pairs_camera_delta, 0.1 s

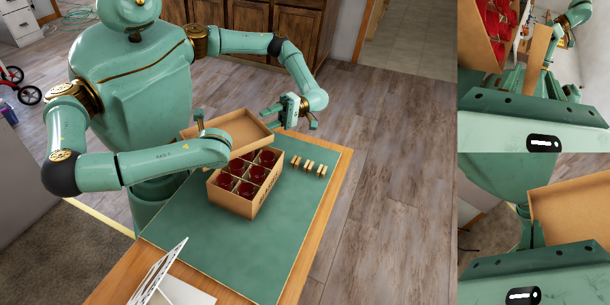R -107 -8 835, -35 0 94, 87 -37 32, 2. L 109 -97 921, -87 37 -33, -4 -72 -70, 49. Base. Camera 759, -4 -71 -70

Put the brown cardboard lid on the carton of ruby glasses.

R: position x=+0 y=+0 z=+0 rotation rx=+0.0 ry=+0.1 rz=+0.0 grip=-2 | L: position x=-8 y=+4 z=-3 rotation rx=-0.1 ry=-0.4 rz=+0.4 | base forward=+0 left=+0 turn_left=+0.0
